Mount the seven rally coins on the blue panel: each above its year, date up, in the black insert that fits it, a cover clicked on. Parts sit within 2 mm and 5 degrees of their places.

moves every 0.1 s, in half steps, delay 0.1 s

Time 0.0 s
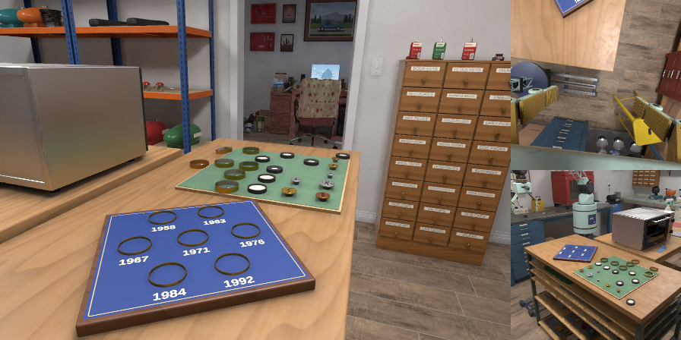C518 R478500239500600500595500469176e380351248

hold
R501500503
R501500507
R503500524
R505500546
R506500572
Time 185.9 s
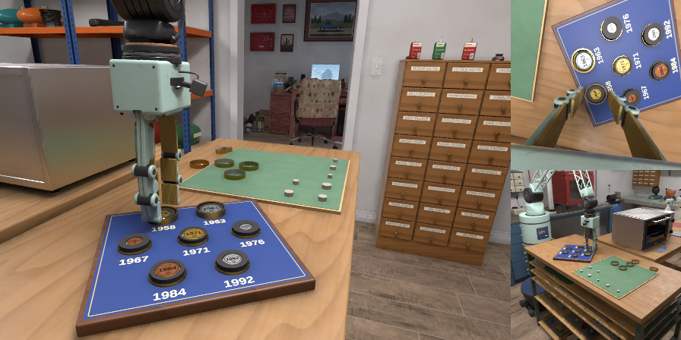C518 R459554385499600499482499402065e447367328

R518468537500494500500
R526476560500492500500
R536488584500490500500
R544498599500488500500
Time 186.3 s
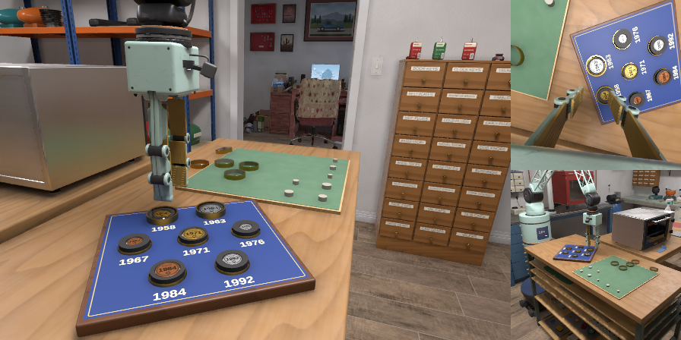C518 R463549394499600499486499401065e448367328

R548502608501486498500
R550502612504486497500
R550502612505486498500
R550502612505486498500
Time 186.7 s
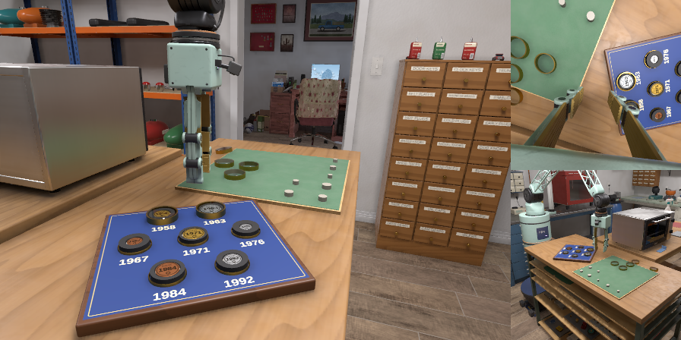C518 R472548416499600497496497400065e452378336

R550506612505486498500
R548508608505486498500
R544512599505488498500
R537514586506490497500
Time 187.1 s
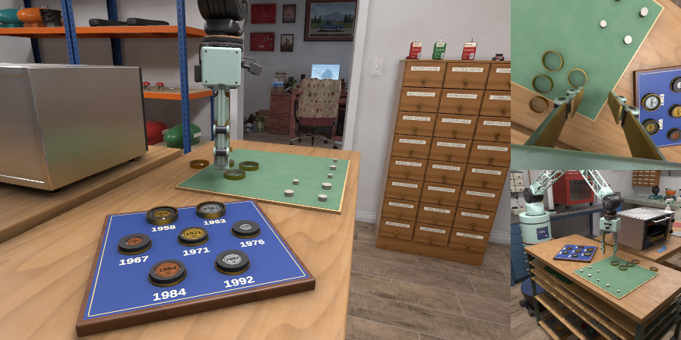C518 R483549440499600497507497400065e458400348

R527514563506492497500
R518514542
R509512521
R504508509505500498500
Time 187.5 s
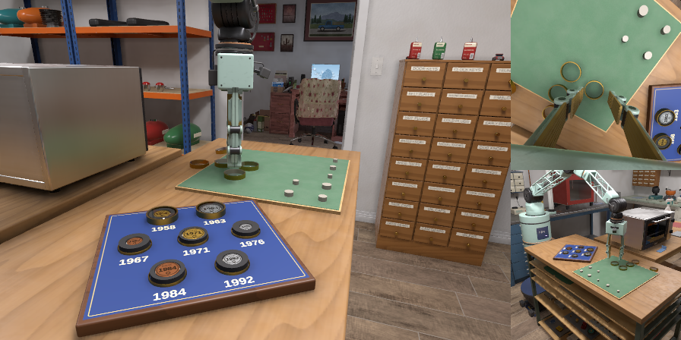C518 R487552450500600498511498401065e460410352

hold
hold
hold
hold
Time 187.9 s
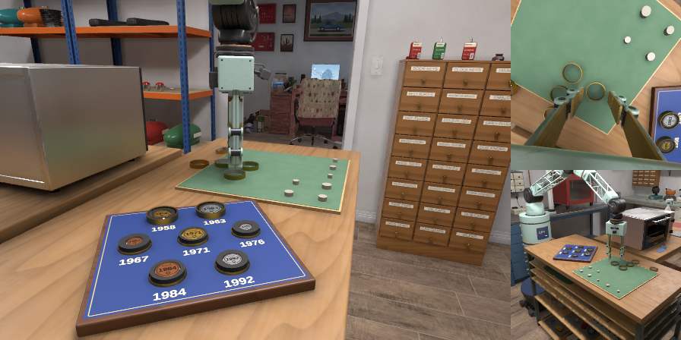C518 R488552450500600500511500401065e460409352

hold
R500510500
R500520500
R500528500
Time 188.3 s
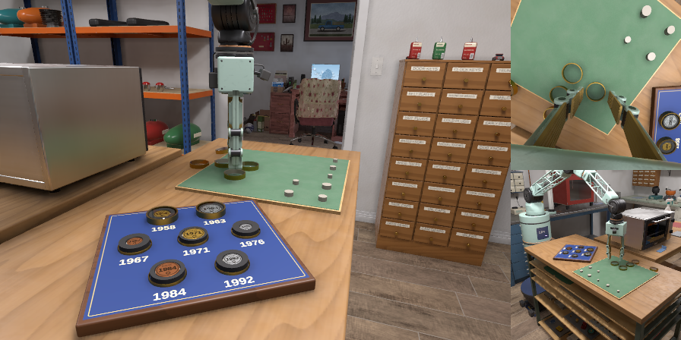C518 R488553450500600500511500401065e460409352

R500528500
R500526500
R500520500
R500512500
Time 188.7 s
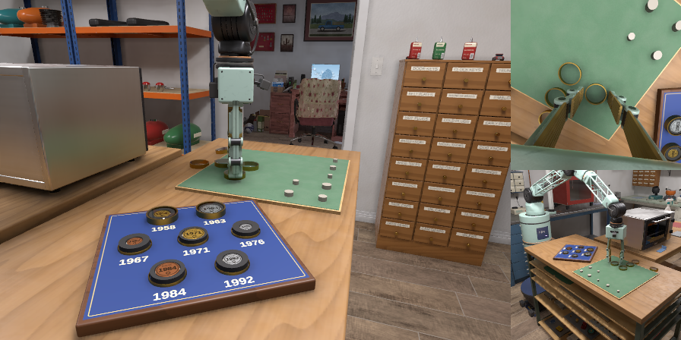C518 R488559450500600500511500401065e460412353

hold
hold
hold
R500500500500500500483
hold
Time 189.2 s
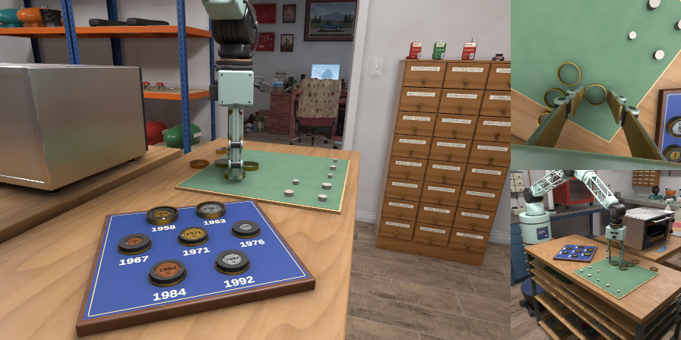C518 R488560450500600500511500401065e460413353

hold
hold
hold
hold
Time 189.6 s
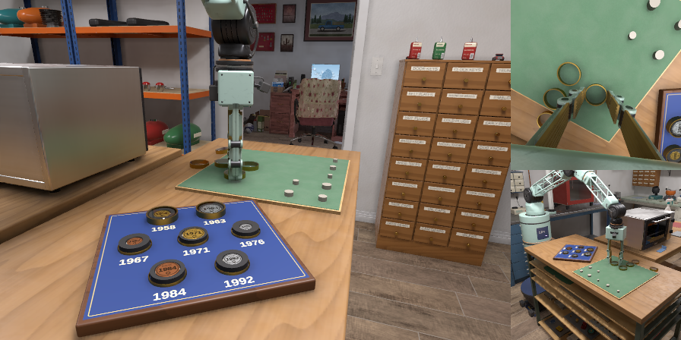C518 R488560450500600500511500401056e460413353

hold
R500500500500500500490
hold
hold
hold
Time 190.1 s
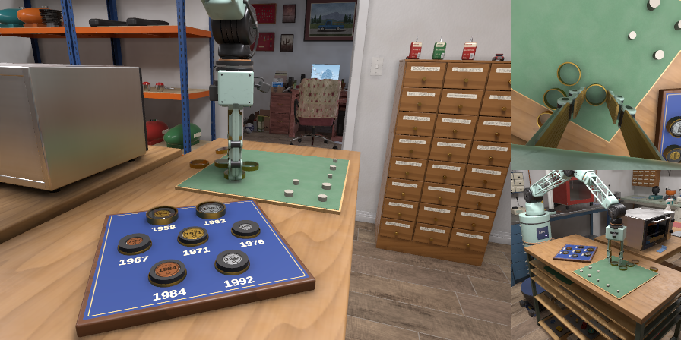C518 R488560450500600500511500401055e460413353

hold
R500488500
R498476499
R498460492
R497454480
R495458459
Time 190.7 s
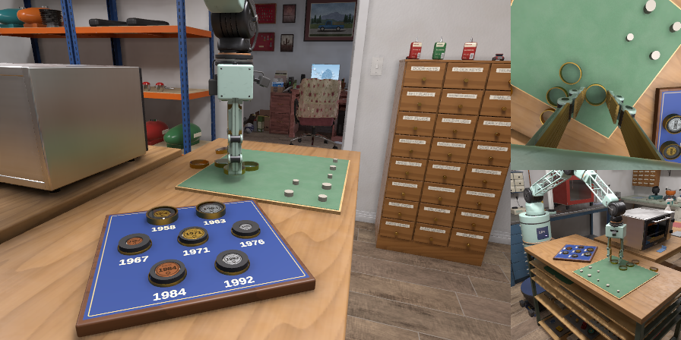C518 R487555450500600500511500401055e460410352

R492466436
R487484411
R484492391
R482498383
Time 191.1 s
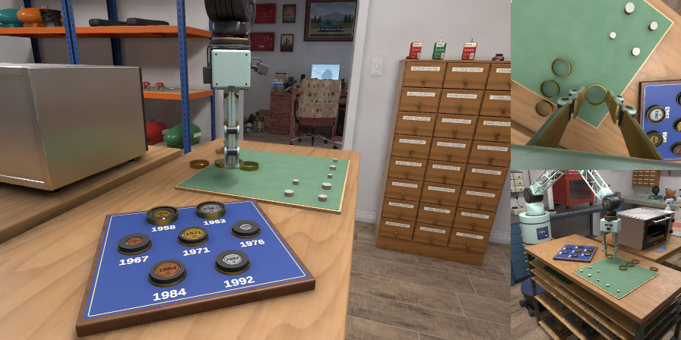C518 R485549435501600502511502401055e459390342

R481498380
R483500381
R484500379
R484500379
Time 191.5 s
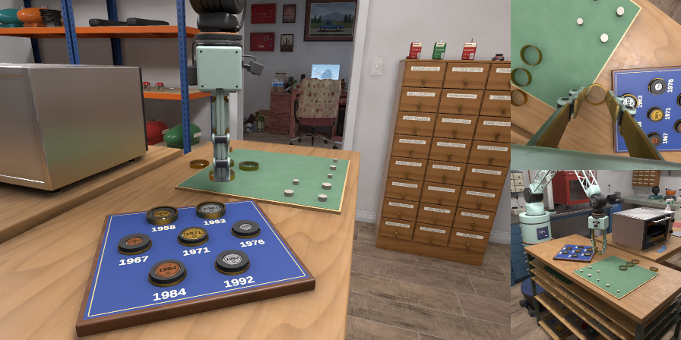C518 R482549410501600502511502401055e458374331

R482500379
R483504381
R484508384
R485512394
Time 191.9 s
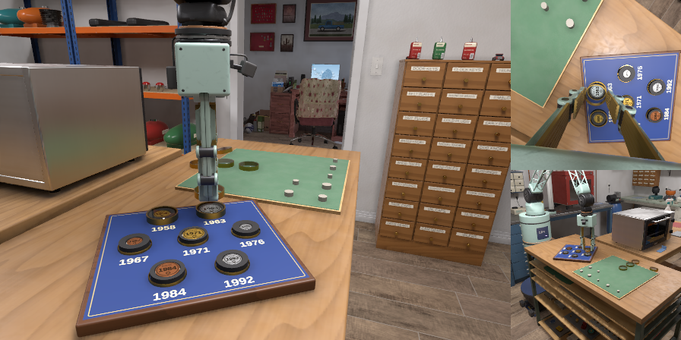C518 R479549388501600502511502401055e458366324

R486516408495498502500
R490520435
R493518459
R497514480
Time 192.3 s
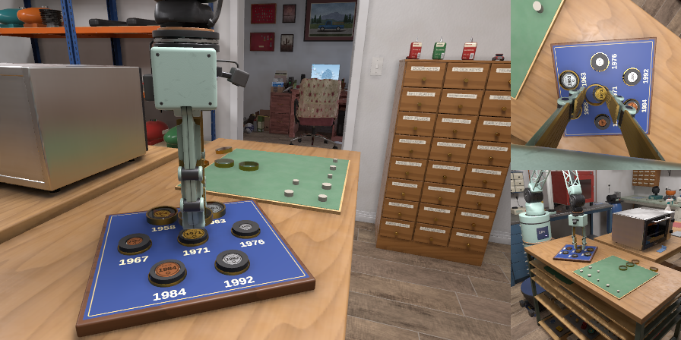C518 R476552368500600502512502401055e459361319

R499510493
hold
R500502500
hold
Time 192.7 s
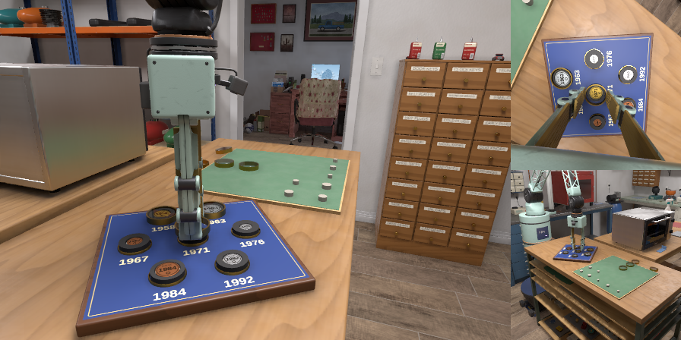C518 R476554367500600500512500401055e459362320

hold
hold
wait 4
R500506500
R500512500
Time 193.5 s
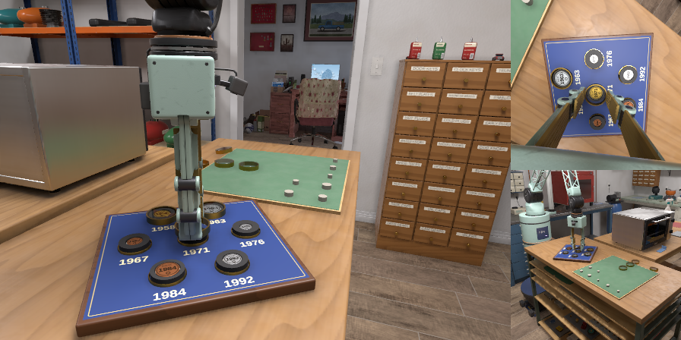C518 R476554367500600500512500401055e459362320

R500514500
R500512500
R500512500
R500512500
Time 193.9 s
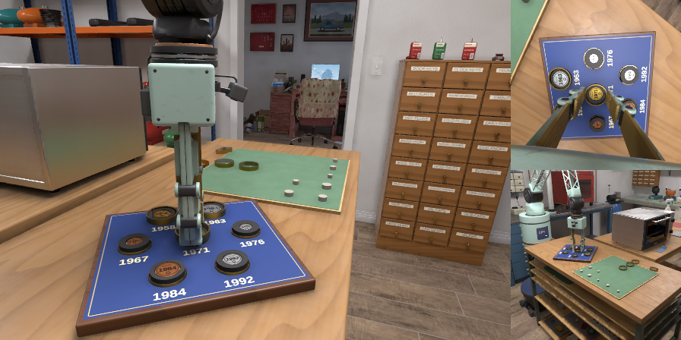C518 R476557367500600500512500401055e460364322

R500510500
R500510500
R500512500
R500514500
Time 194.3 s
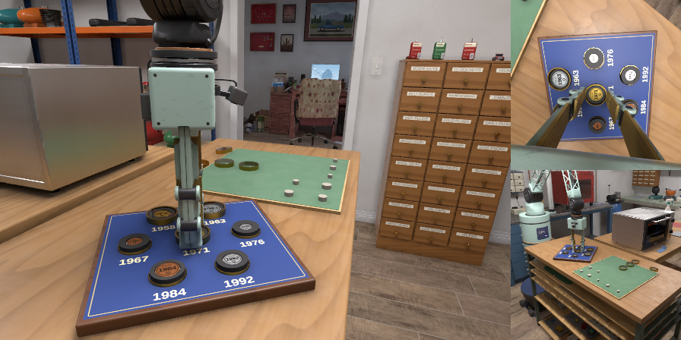C518 R476558367500600500512500401055e460365323

hold
hold
R500506500
R500500500500500500510
hold
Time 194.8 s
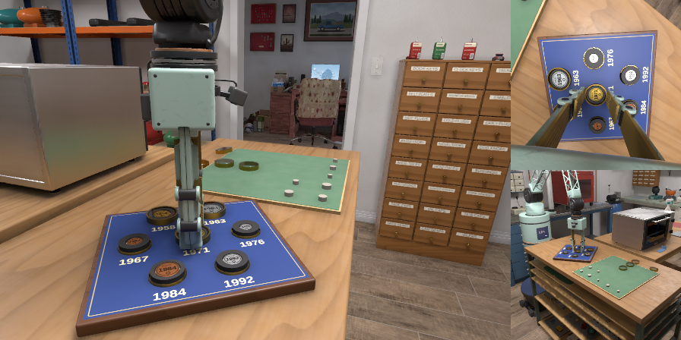C518 R476558367500600500512500401055e460365322

hold
hold
R500498500
hold
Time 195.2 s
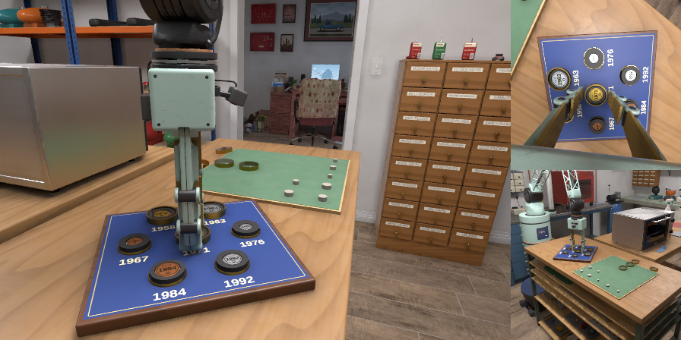C518 R476558367500600500512500401066e460365323

hold
hold
R500492500
R501480503
R500468509500502500500
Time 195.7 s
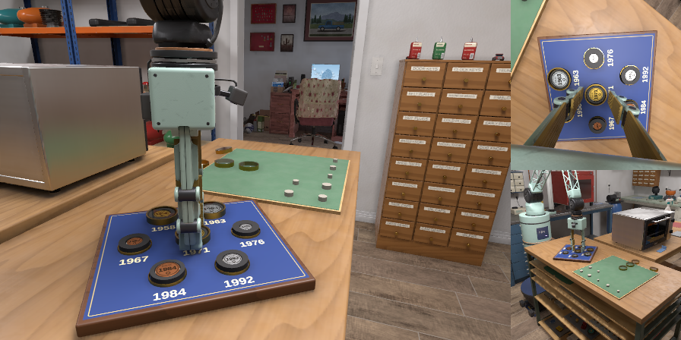C518 R476557367500600500512500401066e460364322

R499464522501506503500
R497468546500512504500
R499474572502518505500
R497488601502524508500
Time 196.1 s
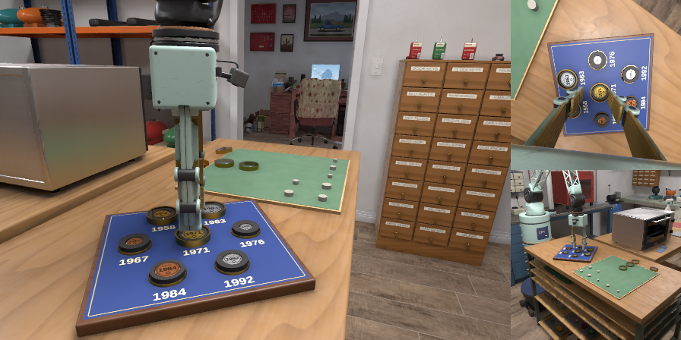C518 R476550373498600500506500400066e458362320

R498496620504528509500
R496502632506532510500
R494502636508532511500
R494502636510532510500
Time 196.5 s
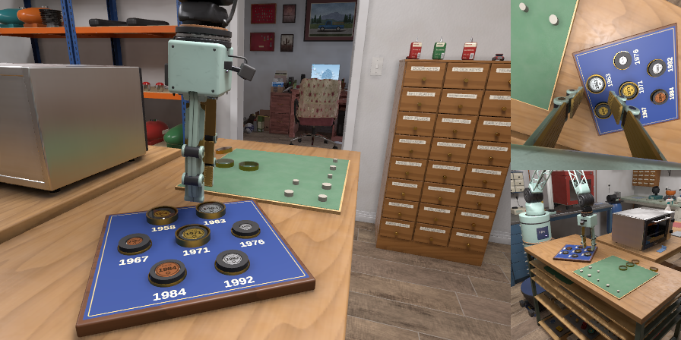C518 R475548398492600502485501401066e459372329

R497502635513532509500
R497502635513534509500
R498502638516534509500
R496504637516534509500
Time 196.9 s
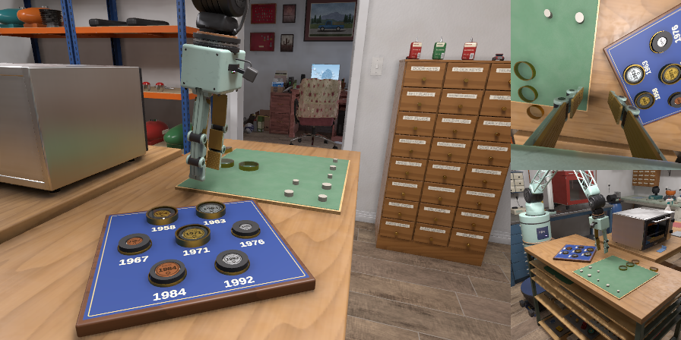C518 R474548425487599508462503408066e460384338

R496502637516534509500
R496500637517534507500
R496502637515532506500
R496502637518532505500
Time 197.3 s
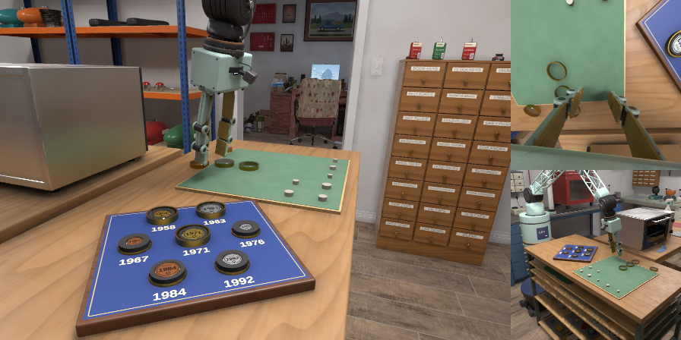C518 R474548449486598516443505418066e459395345

R497504640518534505500
R496502637519534503500
R495500639520534502500
R495506639520534502500
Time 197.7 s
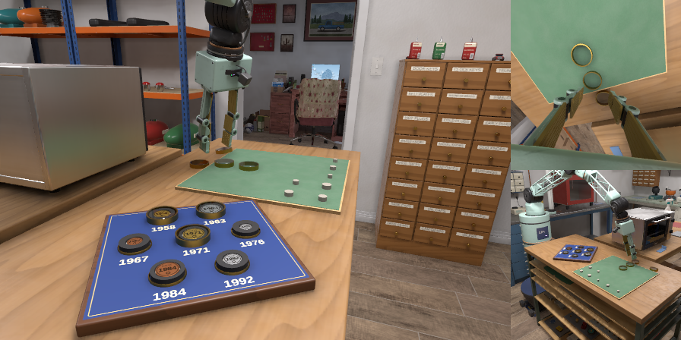C518 R473548477487596526426508433066e458412354

R497510635520532502500
R497512622518528501500
R497512606516526500500
R497514580514520499500
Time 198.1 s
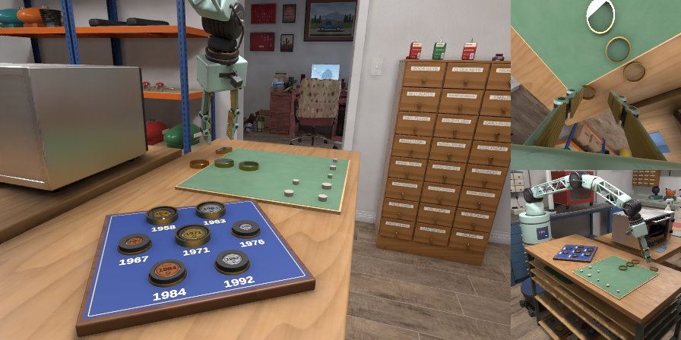C518 R472549505493593536412511454066e453444364

R501518557513514498500
R500514534
R501510519
hold
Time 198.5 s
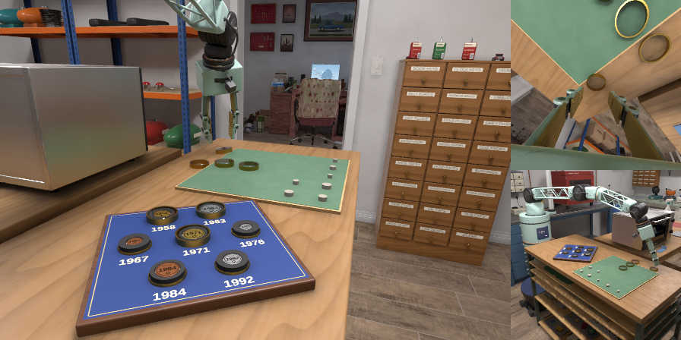C518 R472552514497592540409513462066e451456366

R501504503504500500500
hold
hold
hold
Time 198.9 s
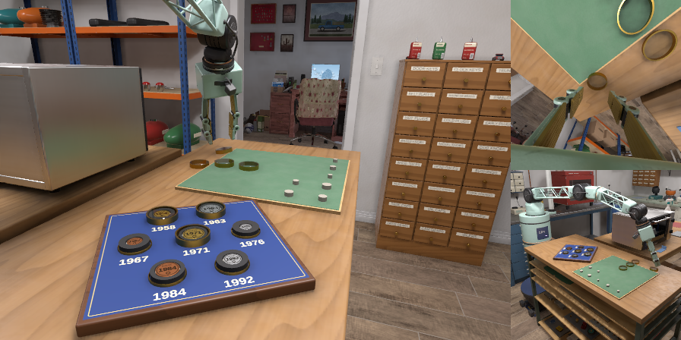C518 R472552515497591542409515462066e451454366

hold
hold
hold
R502508501
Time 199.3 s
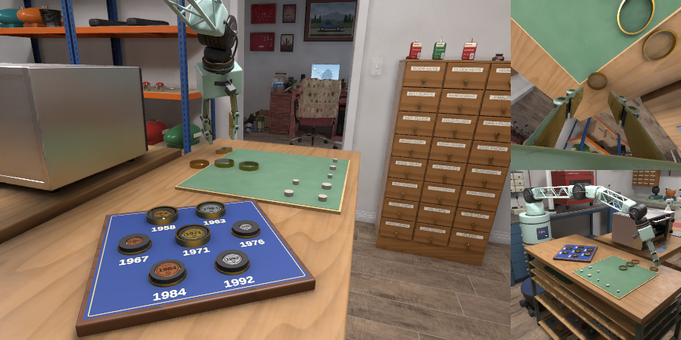C518 R472552515497591542409515462066e451453366

R503516499
R505528498502500501500
R505528498
R505526498
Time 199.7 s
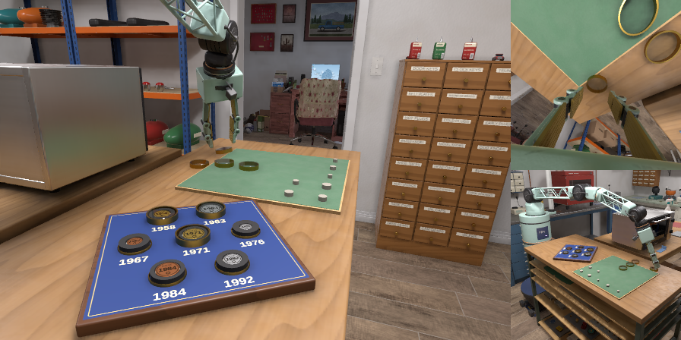C518 R473557515497590543408515462066e452455366

R503520499
R503510499
R502504501
hold
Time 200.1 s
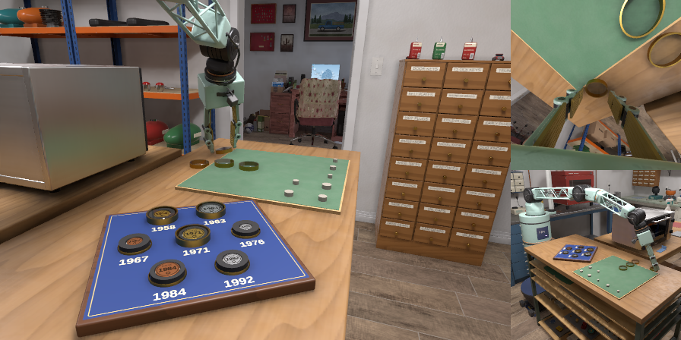C518 R473560515497590543408514462066e453457366

R500500500501500498482
hold
R500498500
hold
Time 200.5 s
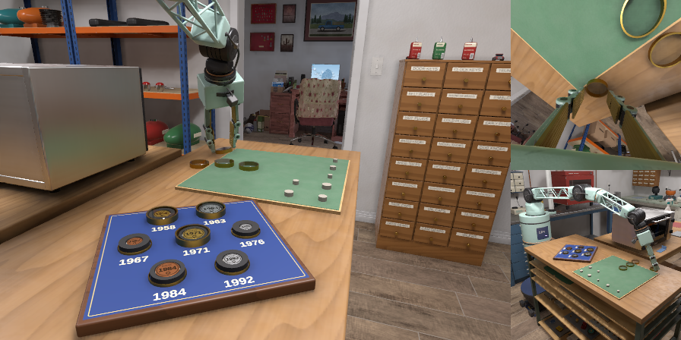C518 R473559515497590543409515463056e452455366

hold
hold
hold
hold
R500492500
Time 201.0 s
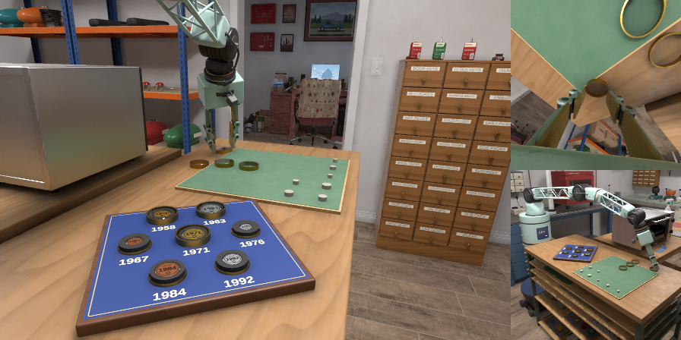C518 R473559515497590544409516463056e452455366

R501478498
R502460492499498502500
R503450481499496502500
R507456458499492502500
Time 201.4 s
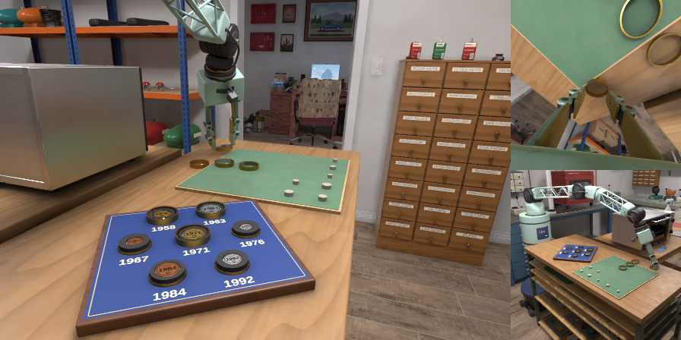C518 R473554514497590544409515462056e453447365

R510466435499488502500
R516480413498484504500
R515490401496482507500
R517500391494478506500
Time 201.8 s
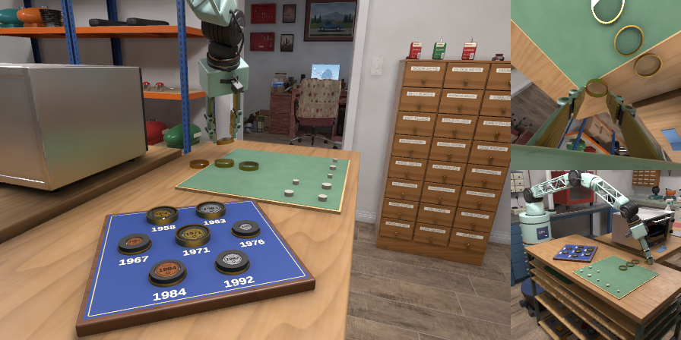C518 R476548500493589545412516455056e458421357

R520500381494476506500
R521500375493474508500
R521500375493474508500
R518502375493474508500
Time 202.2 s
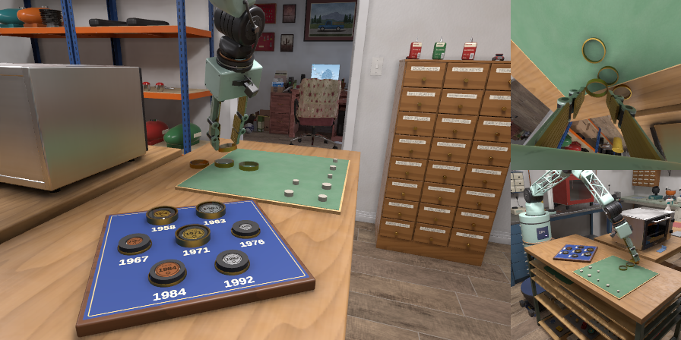C518 R480548479485588544419514443056e464406349

R519500374493474508500
R519500374492472507500
R519500374492472507500
R519500374492472507500
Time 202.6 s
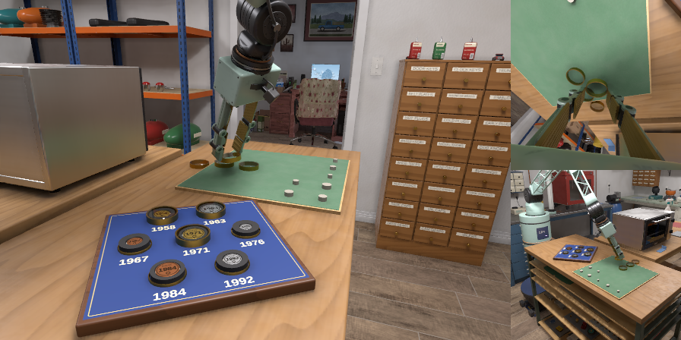C518 R484548453475588540429511430056e473393339

R522500373493474508500
R519502374493474508500
R519502374493472508500
R521500375492472507500
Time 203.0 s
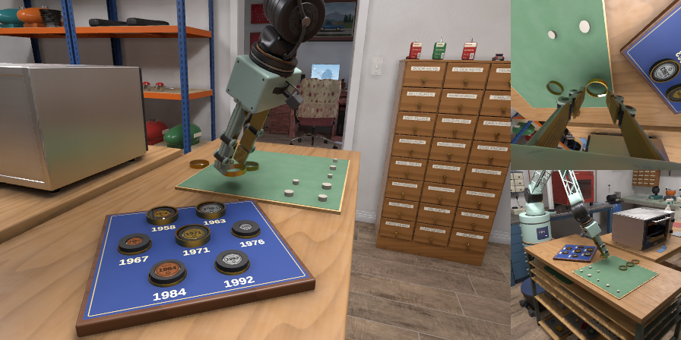C518 R489548423465588533444508418056e484383327

R522502373492472507500
R521502375492474507500
R521504375493474505500
R521508382493474505500
